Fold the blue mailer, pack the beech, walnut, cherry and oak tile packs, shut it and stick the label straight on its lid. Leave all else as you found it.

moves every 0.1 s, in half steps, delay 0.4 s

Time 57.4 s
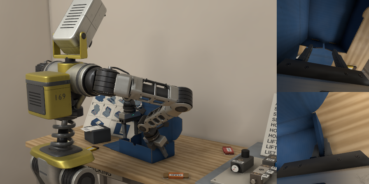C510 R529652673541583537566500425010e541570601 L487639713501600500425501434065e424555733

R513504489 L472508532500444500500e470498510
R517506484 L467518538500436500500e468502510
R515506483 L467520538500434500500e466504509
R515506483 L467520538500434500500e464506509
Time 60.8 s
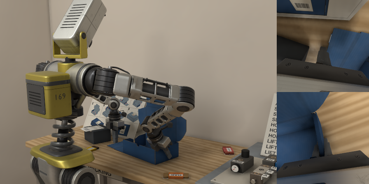C510 R533652668542583536565500424009e542568596 L466656739500600500566500425000e405562737

L509464490
L512458487
L518454480e503476503
L521456477e508476502
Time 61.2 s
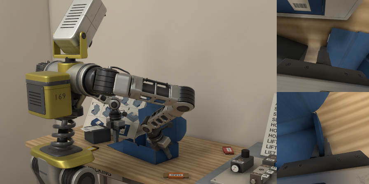C510 R533652668542583536565500424009e542568596 L466653739500600501566501425000e405561737

L517474482e510486501
L510492488
L506500493
hold
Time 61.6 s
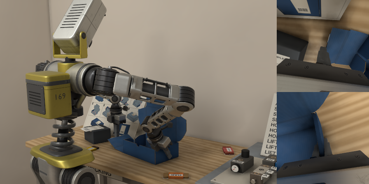C510 R533652668542583536565500424009e542568596 L468644736499600501566501425000e405556737

L502504499
L485520517
L470540533
L476556527
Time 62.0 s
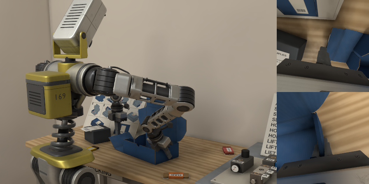C510 R533652668542583536565500424009e542568596 L469643735500600501566501425000e405556737

L490558512
L499538502
L502512499
L508500492
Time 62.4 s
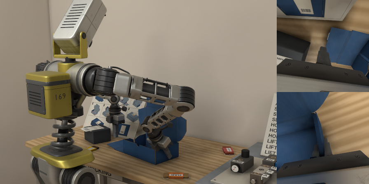C510 R533652668542583536565500424009e542568596 L465651740500600500566500425000e403559737

L514494485
L514474487498500499500
L511452491497500497500e490472506
L517436482495500495500e492468506
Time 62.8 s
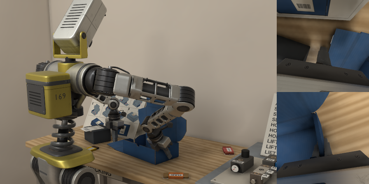C510 R533652668542583536565500424009e542568596 L465655740500600500566500425000e404562737

L524432473493500494500e495468505
L533434463491500493500
L541440457491500493500
L545450450
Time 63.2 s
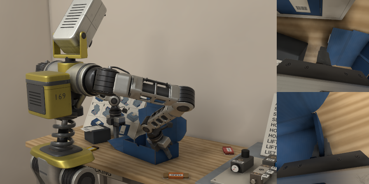C510 R533652668542583536565500424009e542568596 L468646737502600498566498425000e403558738

L547460449
R502512499503498497500 L547474449501500502500
L541484455505500505500
L526494474
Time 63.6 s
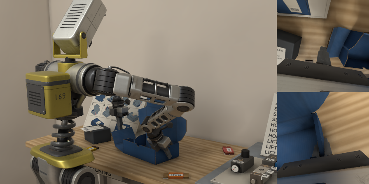C510 R533652668542583536565500424009e542568596 L475633728506600494566492425000e405553738

hold
L502502501
hold
L502500501500500500540
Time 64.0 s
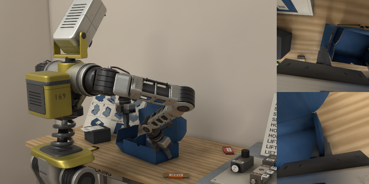C510 R533652668542583537565501424009e542568596 L483629719503600496566495425000e415551736

L499496504505500504540
L499494504509500507540
L517504482505500505540e534490491
L541516457501500502533e550504483
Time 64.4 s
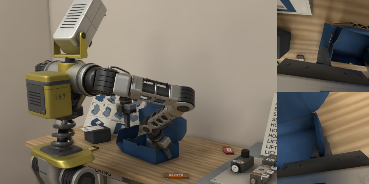C510 R533652668542583537565500424009e542568596 L483629719503600496566495425013e415551736

L547526449e553516480
L541532455e550518478
L532536465
L524534473
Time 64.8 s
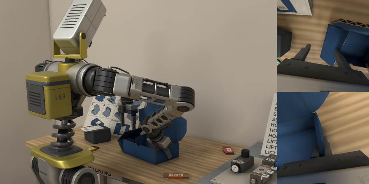C510 R533652668542583537565500424009e542568596 L487630715500600500566500425085e421551734

L515530483
L508528492
L502528501
L496528505
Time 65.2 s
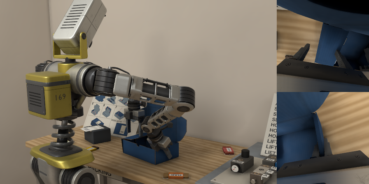C510 R533652668542583537565500424009e542569596 L494637707500600500566500425085e431555729

L497518503
hold
hold
L499502510517500490460
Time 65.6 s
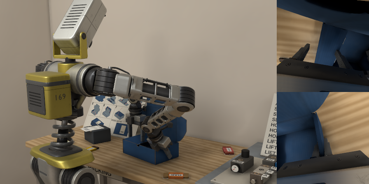C510 R533652668542583537565500424009e542568596 L494642707500600500566500425085e432559728

L499504520535502479500
L499514527547502472500
L503526528550502468500
L509528521547506465500
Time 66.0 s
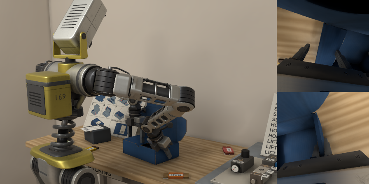C510 R533652668542583537565500424009e542568596 L494643707503600505566501425074e431558728

L510524515542506468500e512532487
L508512508527504478500e511520489
hold
hold
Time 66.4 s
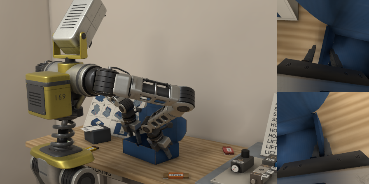C510 R533652668542583537565500424009e542568596 L495647712527589537565511425046e431560728

hold
L501502502499500502463
hold
hold
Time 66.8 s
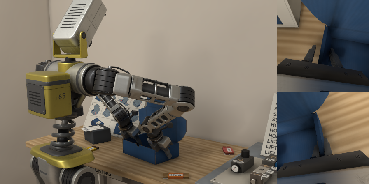C510 R533652668542583537565500424009e542568596 L496648712536581546565513425046e433562727

R503512497 L496510505505498505500
L499508502
hold
L502506501503498503500
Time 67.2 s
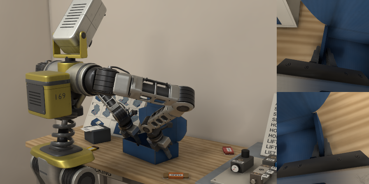C510 R533652668542583537566500425009e542568595 L496648712539581543565510424012e431562728

L502508501500498500500
L502512501495498496500
L502518501493498496500
L500528500495498496500
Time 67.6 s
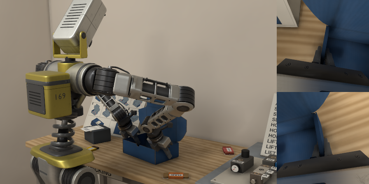C510 R533652668542583537566500425009e542568596 L496648713538581544565510424013e431562728

L500538500495498496500
L500542500496498499500
L500542500
L500542500
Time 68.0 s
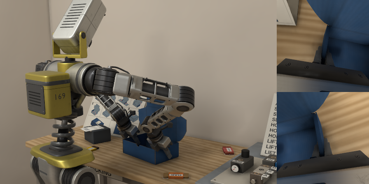C510 R533652668542583537566500424009e542568596 L496649712543582539565502424010e428564729

hold
L499530502
L499516502e502504499
L501510502
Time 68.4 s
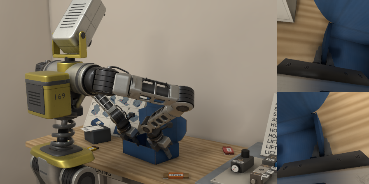C510 R533652668542583537566500424009e542568596 L496652712543582538566500425010e427566729

L501508502
hold
hold
R503502503503500497535 L501498502503500497535
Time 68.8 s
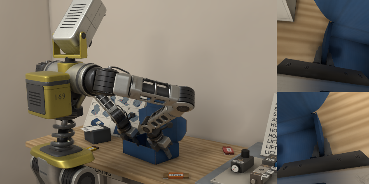C510 R533652668542583537566500424009e542568596 L496652712542583537566500425010e428565729

R505492505500500500500 L501488502500500500500
R503474503489500511500 L498472499488500513500
R495462496474500528500 L494460492475500528500
R488460490464498540500e508438515 L489458489466500540500e500458506
R486464490463498544500e503448519 L489466487462500541500e501478502
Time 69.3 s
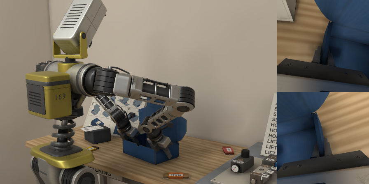C510 R533652668542583537565500424036e542568596 L496652712542583537566500425044e427564730

R489478495475500528500 L494480490472500527500e504488499
R494492498490500512500 L499492496
hold
hold
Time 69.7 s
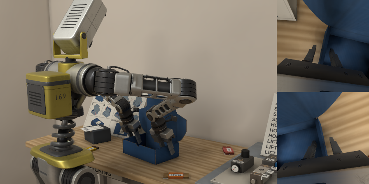C510 R532644667522596518566499425044e544557598 L494644711521596519566501425045e427556731

hold
hold
L498502499
R498500499
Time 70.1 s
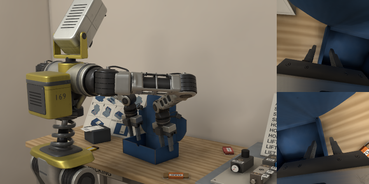C510 R531642667513599511566500425044e544556599 L493642710513599511566500425045e428555731

L498502499
hold
hold
hold
R497468495489500511500 L489470501488498513500
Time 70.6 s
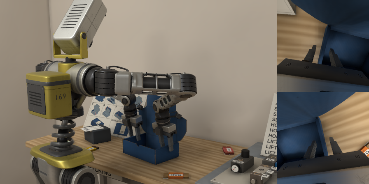C510 R531642667513599511566500425044e544556599 L493642710513599511566500425045e428555731

R495436486480500521500 L473442501478496525500
R499422475484500519500 L445446510483490518500
R503424459490500512500e509458459 L416470520492484508500e464488517
R508424448 L399484528497480503500
R512430441 L394488529498478499500
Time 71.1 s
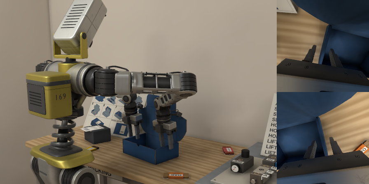C510 R531635665505600504566500425044e544553598 L490636710504600504567500426045e426552732

R513440431 L394492531500478500500
R515450423 L396496529500480500500
R517458417 L396498531500480500500
R516464421 L396502531499478502500e390494486
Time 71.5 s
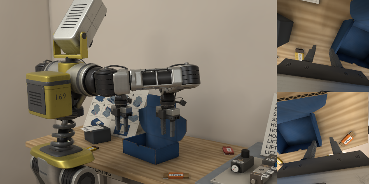C510 R532619655500600500566500425044e546544586 L470631716500600500577500436045e407548738

R510480451 L396506529499478502500
L396508529499478502500
R502500501498502499500 L396512531499478502500
R499500502 L396514531500480500500
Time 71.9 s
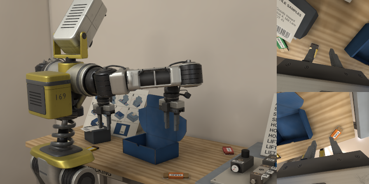C510 R535609637500600500566500425044e544542567 L447630723500600500586500449045e382547737

R500500500500500500500 L394516529500480500500
L396518529501478502500
L398518532501478502500
L405518530500480500500
